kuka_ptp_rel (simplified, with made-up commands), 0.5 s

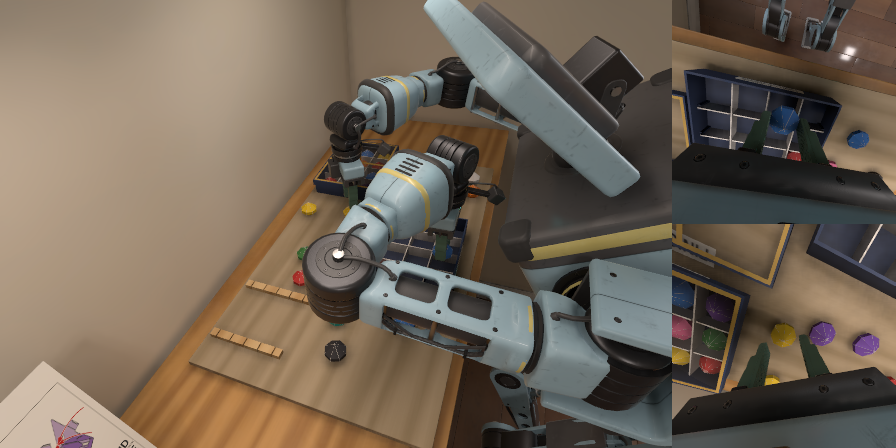R joints 129 30 -95 88 -83 89 -158, 564 -147 70, 0 0 -100, -59 81 0, 42. L joints 126 8 -83 120 98 -94 113, 313 -25 87, -1 0 -100, -1 100 0, 38. Torso joints 346. Base. Camera 231 608 693, 34 -68 -65, -92 -38 -9

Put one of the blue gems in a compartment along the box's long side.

R: PTP_REL {A1 -1.35, A2 -0.05, A3 -0.48, A4 -0.06, A5 -1.10, A6 -1.19, A7 -0.52}
R: GRIP(46.4)
L: PTP_REL {A1 -1.32, A2 -0.32, A3 -1.61, A4 0.49, A5 -2.02, A6 0.94, A7 0.56}
L: GRIP(36.0)
